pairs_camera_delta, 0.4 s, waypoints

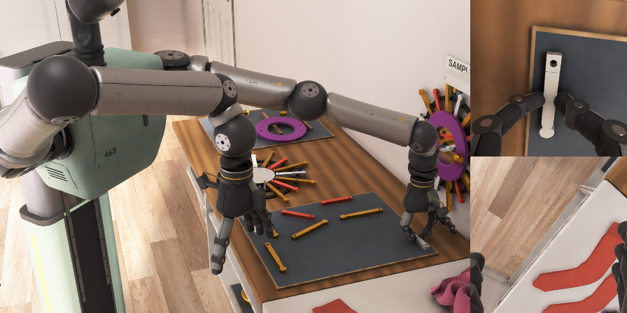R 9 172 1186, 4 90 43, 56 -38 74, 126, tips 0 -75 145, 23 74 147, 0 74 147, -23 74 147. L 483 208 1625, 6 90 43, -95 19 -26, 7, tips 0 14 144, 23 -93 137, 0 -11 146, -23 -96 135. Base. Camera 939, -4 -90 -43

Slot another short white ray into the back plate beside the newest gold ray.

R: position x=+0 y=+0 z=+0 rotation rx=+0.0 ry=+0.0 rz=-0.1 | L: position x=-17 y=-33 z=-3 rotation rx=+0.3 ry=+8.0 rz=+3.4 grip=-7 thumb thumb_x=+0 thumb_y=-12 thumb_z=-5 index index_x=+0 index_y=+12 index_z=+7 middle middle_x=+0 middle_y=+18 middle_z=-8 ring ring_x=+0 ring_y=+10 ring_z=+6 | base forward=+0 left=+0 turn_left=-0.1
